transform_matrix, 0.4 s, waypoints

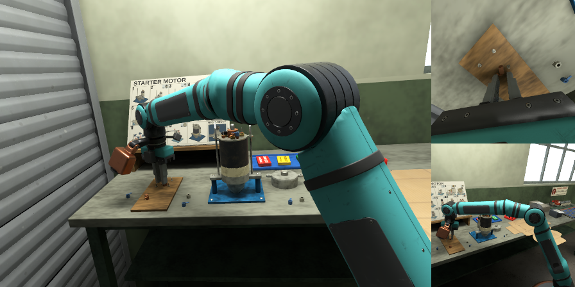R 890 239 37, 0 0 -100, -84 -55 0, 18. Camera 61 352 385, 90 -35 -28, -38 -92 -8
matrix: 0.550 -0.835 0.001 0.890 -0.835 -0.550 -0.001 0.239 0.001 0.000 -1.000 0.037; gripper: 0.018

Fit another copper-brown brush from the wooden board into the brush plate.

matrix: 0.550 -0.835 0.001 0.890 -0.835 -0.550 -0.001 0.240 0.001 0.000 -1.000 0.034
